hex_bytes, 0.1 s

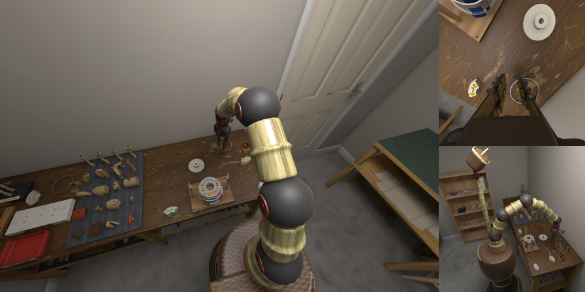R 19 803 625, 0 100 0, -81 0 58, 28. Base. Head -13 52. Camera 1766, 0 79 61, 100 0 0

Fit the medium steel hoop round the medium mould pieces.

7AA80E8C980780B65ACA5800800800800800
